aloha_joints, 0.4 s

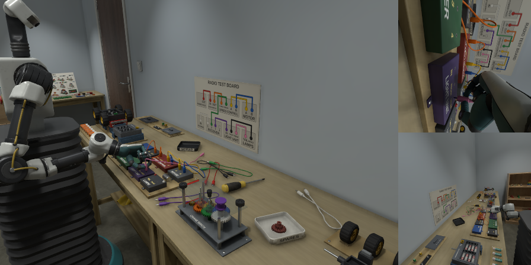R joints -29 20 123 -38 -45 -1, 342 -396 57, 28 -78 -56, 95 29 7, 0, tips 16 36 106, 19 57 108, 6 46 62, -10 43 56, -22 42 51. Torso joints 341. Base. Camera -50 -1358 533, 54 79 -31, 82 -57 -3
[-0.506, 0.346, 2.149, -0.668, -0.794, -0.009, 0.00, 0.016, 0.036, 0.106, 0.019, 0.057, 0.108, 0.006, 0.046, 0.062, -0.010, 0.043, 0.056, -0.022, 0.042, 0.051, 0.341, 0.000, 0.000, 0.000]

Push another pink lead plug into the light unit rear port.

[-0.506, 0.336, 2.135, -0.679, -0.784, -0.010, 0.00, 0.021, 0.058, 0.090, 0.024, 0.035, 0.090, 0.006, 0.046, 0.062, -0.010, 0.044, 0.056, -0.022, 0.042, 0.051, 0.341, 0.000, 0.000, 0.000]
